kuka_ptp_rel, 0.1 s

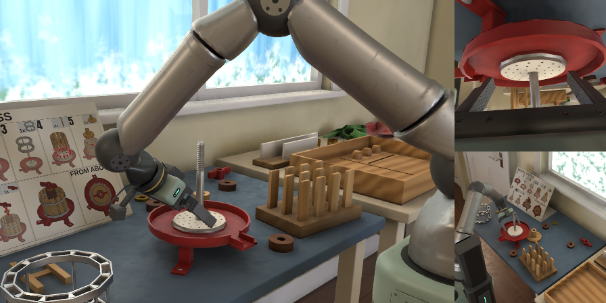R joints 57 48 1 92 -38 77 -32, 190 -466 88, -73 4 -68, -5 -100 0, 110. Torso joints 490. Base. Camera 787 207 434, -70 -67 -23, -70 71 3

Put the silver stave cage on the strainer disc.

PTP_REL {A1 -0.01, A2 -0.65, A3 0.96, A4 -2.34, A5 4.27, A6 1.59, A7 1.59}
